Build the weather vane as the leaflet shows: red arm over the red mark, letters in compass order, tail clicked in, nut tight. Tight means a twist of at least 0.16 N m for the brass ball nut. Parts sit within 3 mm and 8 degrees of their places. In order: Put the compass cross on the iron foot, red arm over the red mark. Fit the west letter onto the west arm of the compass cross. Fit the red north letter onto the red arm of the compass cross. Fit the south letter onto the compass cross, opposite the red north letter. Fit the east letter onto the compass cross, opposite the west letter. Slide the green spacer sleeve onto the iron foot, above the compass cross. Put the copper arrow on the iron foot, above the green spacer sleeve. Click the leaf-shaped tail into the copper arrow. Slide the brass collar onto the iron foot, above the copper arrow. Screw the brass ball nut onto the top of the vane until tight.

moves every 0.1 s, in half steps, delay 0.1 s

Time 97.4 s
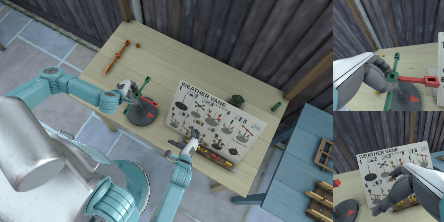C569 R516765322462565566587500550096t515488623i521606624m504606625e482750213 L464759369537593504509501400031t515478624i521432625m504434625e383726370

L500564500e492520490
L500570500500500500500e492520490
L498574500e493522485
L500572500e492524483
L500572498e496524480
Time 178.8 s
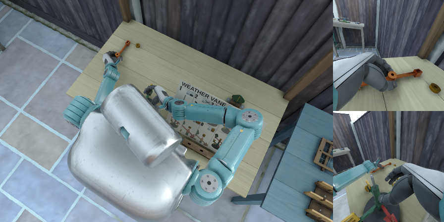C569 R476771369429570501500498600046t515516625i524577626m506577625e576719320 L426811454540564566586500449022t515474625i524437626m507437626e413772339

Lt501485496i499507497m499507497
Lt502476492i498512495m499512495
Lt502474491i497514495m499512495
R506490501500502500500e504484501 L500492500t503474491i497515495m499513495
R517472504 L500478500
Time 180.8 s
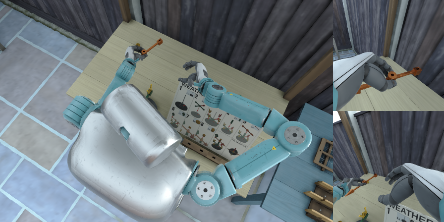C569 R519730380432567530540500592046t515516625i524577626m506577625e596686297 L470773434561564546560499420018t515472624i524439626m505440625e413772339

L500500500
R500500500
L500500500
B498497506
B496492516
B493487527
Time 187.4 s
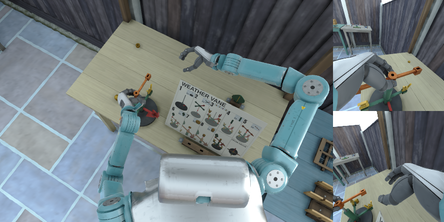C569 R519733393425564487483500599046t515516625i524577626m506577625e618685336 L464758368542569559585493448018t515473624i524440625m506440625e442766271

L498502500
L500504500
L500504500500500502500
L502504498503500505500
L503506497506500507500
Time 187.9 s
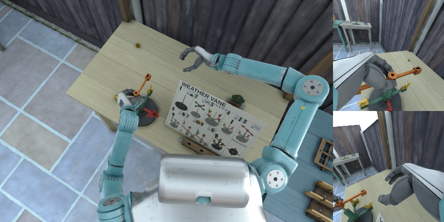C569 R519733393425564487483500599046t515516625i524577626m506577625e618685336 L464758368544569558585490448018t515473624i524440625m506440625e442766271

L503504497506500509500
L502500498
hold
hold
L500516500502502502500
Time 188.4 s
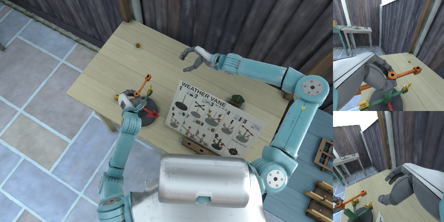C569 R519733393425564487483500599046t515516625i524577626m506577625e618685336 L464759368540569560585496447018t515473624i524440625m506440625e442766269

L500532498502506502500
L500536498
L498530498500504502500e488504484
L500524500e491502488
L500518500e496502491
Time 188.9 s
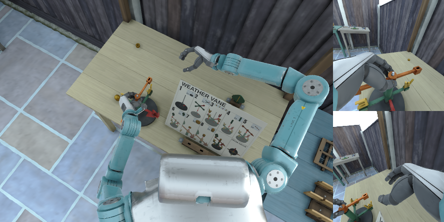C569 R519733393425564487483500599046t515516625i524577626m506577625e618685336 L464767368541569559583498444018t516473624i524440625m506440625e441768265

hold
hold
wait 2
Rt500503500i500497500m500497500 L500500500t503479494i497511496m500509496
Rt500506500m500498500 Lt501493499i499504499m500503499
Rt500503500 Lt500501500i500499500m500499500
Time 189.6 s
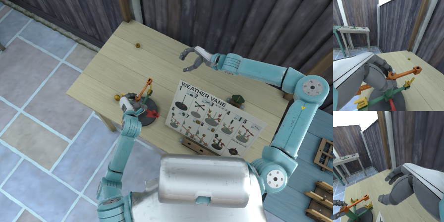C569 R519733393425564487483500599044t515517625i524576626m506576625e618685336 L464769368541569559583498444018t516473625i524440625m506440625e440768264

Lm500498500
Lt500501500i500498500m500497500
Lt500501500i500498500m500497500
Lt500505499i500493499m500494500
Lt500509499i500487499m500489500
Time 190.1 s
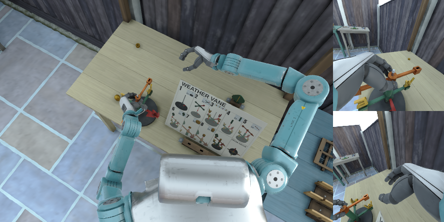C569 R519733393425564487483500599040t515520625i524574626m506575625e618685336 L464769368541569559583498444024t515476625i524437626m506436625e440768264

Lt500510500i500486500m500487500
Lt500506500m500490500
Lt500502500
hold
hold
hold
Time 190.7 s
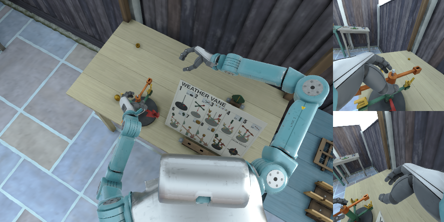C569 R519733393425564487483500599040t515520625i524574626m506575625e618685336 L464769368541569559583498444048t515485624i524422625m506422625e440768264

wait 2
L497498497
L491486486
L482474475
L479468470
L479466468500502500500
L477468470502510498500
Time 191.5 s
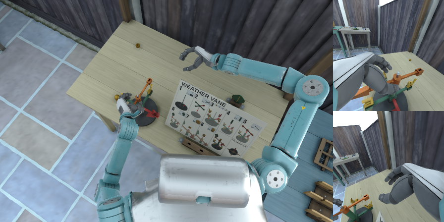C569 R519733393425564487483500598040t515520625i524574626m506575625e618685336 L461764363541569559583498444048t515485624i524422625m506422625e438768262

L476474474502518498500
L477478476502522498500
L482482481500520498500
L490490490500512498500
hold
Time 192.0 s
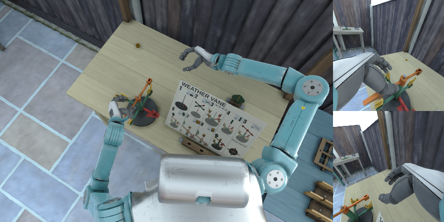C569 R519733393425564487483500598040t515520625i524574626m506575625e618685336 L456758356550568553574497433048t515485624i524422625m506422625e427764256

L500500500500502500500
hold
L500500500
B505501500
B517503500
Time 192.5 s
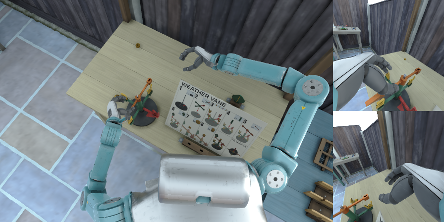C569 R519733393425564487483500599040t515520625i524574626m506575625e618685336 L456757356552568552573497431048t515485624i524422625m506422625e426764256

B530505499
R496504509498500500500 B536507499
B531506500
B517503500
R504496491
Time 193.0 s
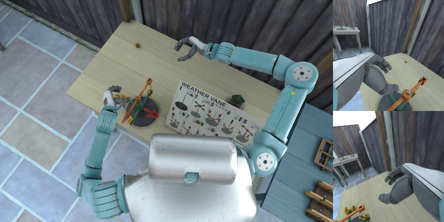C569 R513733407424564487483500599040t515520625i524574626m506575625e611685349 L449758370552568552573496431048t515485624i524422625m506422625e420764269

hold
hold
hold
hold
hold
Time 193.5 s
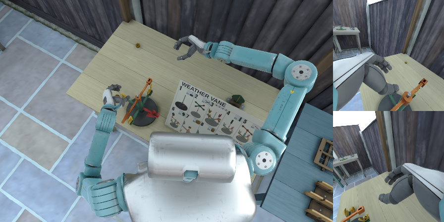C569 R513733407424564487483500599040t515520625i524574626m506575625e611685349 L449757370552568552573497431048t515485624i524422625m506422625e419764270

R514502491503494493500e511502494 L500498498
R527508484507486484500e524510487 L498498498500502500500
R540522475510480479500e529514483 L497498497500504500500
R547536471511476477500 L497496497500504500500
R551542473513474477500 L497496495500504500500
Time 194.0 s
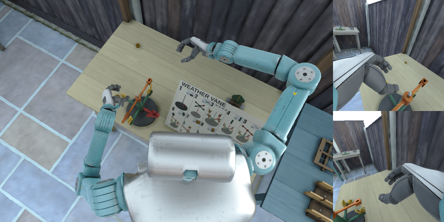C569 R518735404432571484475498597040t515520625i524574626m506575625e615686347 L449757369553568551572497430048t515485624i524422625m506422625e419763270

R549546473513472477500 L495498495500506500500
R548546477515472476500 L495498495502506500500
R548546477516470478500 L493496495502506498500
R547542480515468483500 L494496493500506498500
R547542482513468485500 L492496493500508500500
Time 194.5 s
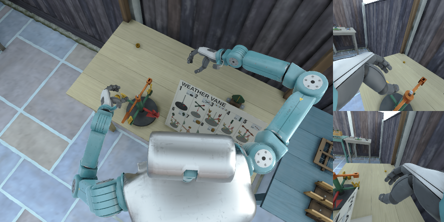C569 R532747397453586480451493587040t515520625i524574626m506575625e623692343 L448756368556567549568497427048t515485624i524422625m506422625e416762267

R546540484514466487500 L492496493500508500500
R544538484512464487500 L492496491500508500500
R542536487512464489500 L494494491502508500500
R542536487510464492500 L492494491502508500500
R541534489509464492500 L492494493500508500500
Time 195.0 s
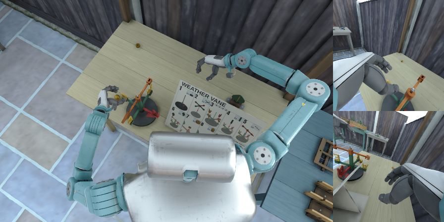C569 R544758393469593478426491567040t515520625i524574626m506575625e627699339 L446755366559567545563497422048t515485624i524422625m506422625e412760265

R539532490509462492500 L492496493500508500500
R537530490509462494500 L492496493502508500500
R537530490507462496500 L494496491502510498500
R537528492507462496500e491510508 L494496491500510498500
R536528494507462496500e488504513 L492496493500508500500
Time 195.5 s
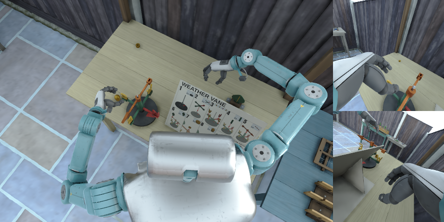C569 R555767390482596477408492538040t515520625i524574626m506575625e627704339 L445753364563566541556498417048t515485624i524422625m506422625e408757262

R534526495505462497500e486508513 L492496493502508500500
R531524493503462497500 L494496493502508500500
R531522493503462497500 L494496493502508500500
R532524495503462497500 L492496493500508500500
R532524497503462497500 L492496493500508500500
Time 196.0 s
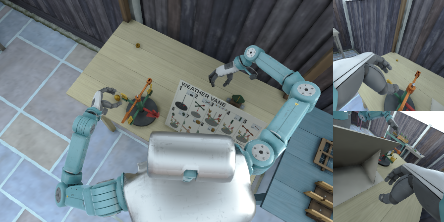C569 R565773388492597478400492504040t515520625i524574626m506575625e623707342 L443752362566565537550498413048t515485624i524422625m506422625e404755260

R532524495503462497500 L494496493502508500500
R532522495503462497500 L494498493502510500500
R530520496503462497500 L494496493502510500500
R528522496503462497500 L494496493500508500500
R528522496503462497500e473504518 L494498493500506500500
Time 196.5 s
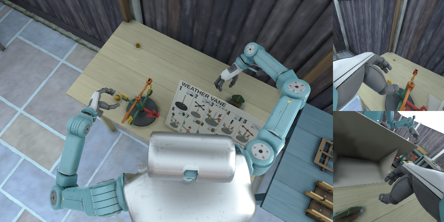C569 R573779387501598480405495469040t515520625i524574626m506575625e617711346 L442751360569565532543499410048t515485624i524422625m506422625e401752258

R530522496503462497500 L495498495500506500500
R528522498503462497500 L495498495502506500500
R528524496502462498500 L497498495502506500500
R525524495503462497500 L497498495500506500500
R523524493503462497500 L497498497500506500500
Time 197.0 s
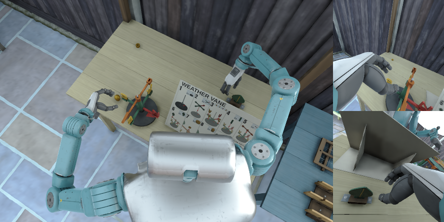C569 R581785387509598484421497439040t515520625i524574626m506575625e611713350 L440751358571565529538500407048t515485624i524422625m506422625e400750256

R523526493503464497500 L497498497
R521528491502468498500 L497498497500504500500
R519526492502476500500 L497498497
R509516496502486500500
hold
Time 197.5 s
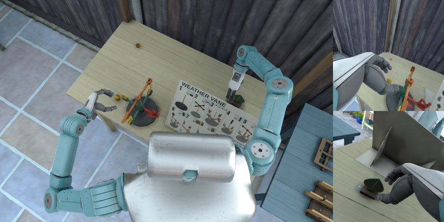C569 R587792385514599490443500418040t515520625i524574626m506575625e607716351 L440750357572565526534500406048t515485624i524422625m506422625e398748255

R500500500
hold
hold
R506512490498496500500t500505500i500494500m500495500
R513522483498492500500
R517526482500492498500t500505500i500494500m501495500
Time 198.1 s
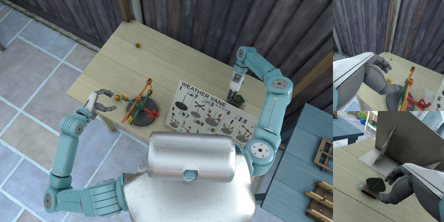C569 R588793384514599491445500416038t515520625i524573626m506574625e607717351 L440750357572565526534500406048t515485624i524422625m506422625e398748255

R516522488t500505500i500494500m501495500
R512520491500498500500t500505500i500494500m500495500e502502498
R510518492t500505500i500494500m500495500
R511516494t500505500i500494500m500495500
R511516494t500505500i500494500m500495500
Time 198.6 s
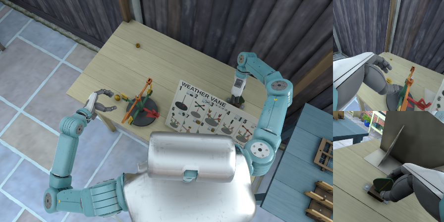C569 R592799381515598491449500414021t515528625i524563626m506566625e608718350 L440750357572565526534500406048t515485624i524422625m506422625e398748255

R507510496t500505500i500494500m500495500
Rt500505500i500493500m500495500
Rt500505500i500493500m500495500
Rt500505500m500495500
Rt500506500m500495500
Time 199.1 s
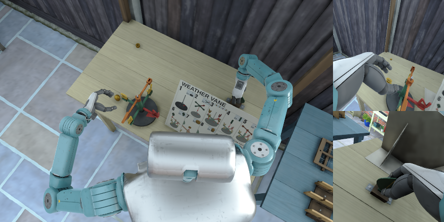C569 R593801380515598491449500414006t515535625i524554626m507558625e609719350 L440750357572565526534500406048t515485624i524422625m506422625e398748255

Rt500501500m500495500
Rt500504498i499495498m500499499
Rt501510496i498492497m499497497
Rt501517494i497491497m499495497
Rt502518494i497491497m499494497
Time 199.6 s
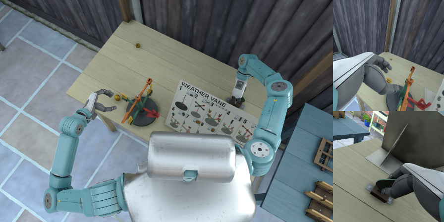C569 R593801380515598491449500414000t515537625i525551626m506554625e609719350 L440750357572565526534500406048t515485624i524422625m506422625e398748255

Ri497490496
R498492500t501516494m500493497
R498478500
R500464502i497492497m500494497
R498454502500504500500
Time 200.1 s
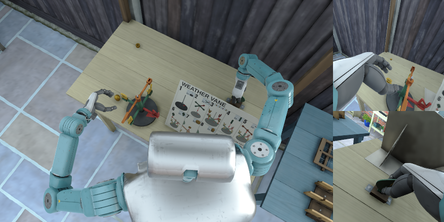C569 R593800380515598491449500414000t515538625i524549625m507553625e610718349 L440750357572565526534500406048t515485624i524422625m506422625e398748255

R490438500498508500500
R482422500498512500500
R471410500498514500500e523456493
R465406497496516501500i498494498e519454492
R456406497496518501500e515458493
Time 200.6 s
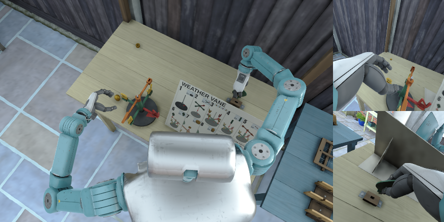C569 R590782380515598489442499418000t514538625i523548625m507554625e616710347 L440750357572565526534500406048t515485624i524422625m506422625e398748255

R452408496496518501500
R450410494496518501500
R445410493498520502500
R441414490498520502500
R434418488498520500500
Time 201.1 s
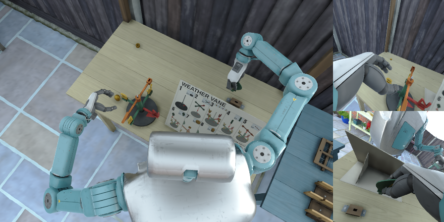C569 R577758379512598485430497429000t515538624i524549625m507554625e619700346 L440750357572565526534500406048t515485624i524422625m506422625e398748255

R430424486498520500500e496468501
R425428485500522500500e493466504
R422434482500522500500e489472506
R418440479500522500500e486476509
R413452478500524500500e482478510
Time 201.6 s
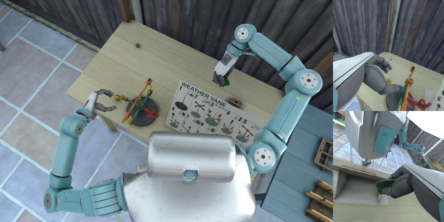C569 R558738375509598483417498444000t515538624i524549625m507554625e617693347 L440750357572565526534500406048t515485624i524422625m506422625e398748255

R407462475502524500500e476478513
R404476472502524500500e474480514
R401490468502526500500t503517493m499493496e469484517
R403506466502526500500e469490517
R407522465502526500500e467494517
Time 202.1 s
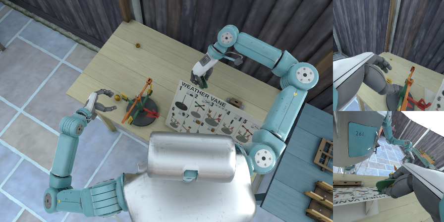C569 R533729367507598482407500463000t515538624i524549625m507554625e611687350 L440750357572565526534500406048t515485624i524422625m506422625e398748255

R418534469502524500500e468490515
R435540473502522498500e470498515
R457530483500514500500e478502511
R482518492500506500500
hold
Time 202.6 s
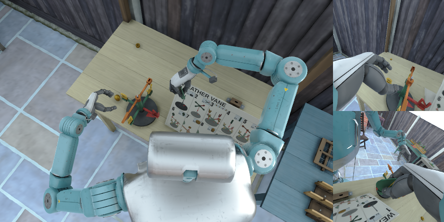C569 R514737360505598482402502481000t515539624i524550626m507554625e603686354 L440750357572565526534500406048t515485624i524422625m506422625e398748255

hold
hold
hold
B502504495
B505512487
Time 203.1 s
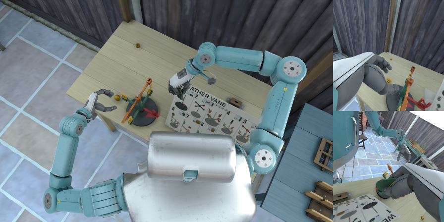C569 R514737359505598483402502482000t515539624i524550626m507554625e602686354 L440750357572565526534500406048t515485624i524422625m506422625e398748255

B509521478
B512529470
B516536462
B520542455
B523548448
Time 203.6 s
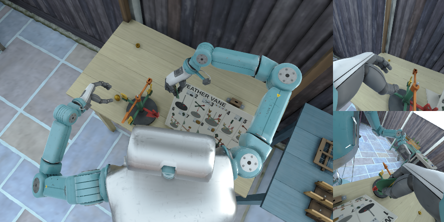C569 R509737362503598482400502493000t515539624i524550626m507554625e598686348 L435750367574565518523500403048t515485624i524422625m506422625e385748268

L498502502500500498500 B525553442
B527556438
B529559435
R500500502 B530561433
B531562433
